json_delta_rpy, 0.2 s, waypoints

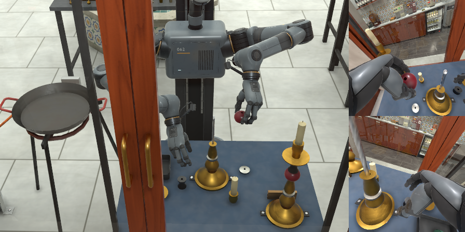R 640 -42 137, 5 38 -92, 99 -14 0, 62, tips 17 7 124, 27 86 125, 6 85 124, -13 40 66. L 622 158 320, 11 -29 -95, -94 -35 0, 47, tips 17 -12 124, 26 -76 125, 6 -76 125, -13 -42 57. Base. Camera 1890 -47 1314, -79 -3 -61, -1 100 -3

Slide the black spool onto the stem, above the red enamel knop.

{"right": {"position": {"x": 19.0, "y": -18.9, "z": -39.6}, "rotation": {"roll": 3.4, "pitch": -0.7, "yaw": 7.2}, "thumb": {"thumb_x": -0.1, "thumb_y": 0.2, "thumb_z": 0.0}, "index": {"index_x": -0.4, "index_y": -0.6, "index_z": 0.0}, "middle": {"middle_x": 0.0, "middle_y": -0.6, "middle_z": 0.0}, "ring": {"ring_x": -0.2, "ring_y": 0.1, "ring_z": -0.2}}, "left": {"position": {"x": -1.4, "y": -29.7, "z": 38.8}, "grip": 0.33, "thumb": {"thumb_x": 1.1, "thumb_y": -17.0, "thumb_z": -1.9}, "index": {"index_x": -0.9, "index_y": 8.3, "index_z": -1.2}, "middle": {"middle_x": 0.0, "middle_y": 8.2, "middle_z": -1.9}, "ring": {"ring_x": 0.2, "ring_y": 0.8, "ring_z": 0.7}}}
